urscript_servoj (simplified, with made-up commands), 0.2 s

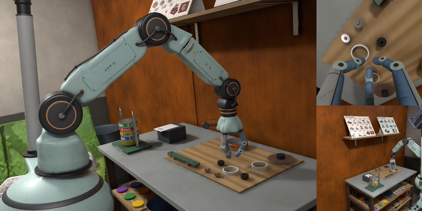R joints 9 45 86 2 43 -26, 555 -87 73, 0 1 -100, 96 28 0, 22, tips 0 -20 147, 16 9 147, -17 9 147. Torso joints 299. Base. Camera -178 -878 498, 48 86 -19, 85 -50 -12
servoj([0.1537, 0.7883, 1.4972, 0.0323, 0.7521, -0.4599])
rq_move(215)
set_thumb([0.000, -0.020, 0.147])
set_index([0.016, 0.009, 0.147])
set_middle([-0.017, 0.009, 0.147])
set_torso([0.299])
set_base([0.000, 0.000, 0.0000])

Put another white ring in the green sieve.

servoj([0.1634, 0.8269, 1.4846, 0.0306, 0.7212, -0.4583])
set_index([0.016, 0.010, 0.147])
set_middle([-0.016, 0.009, 0.147])
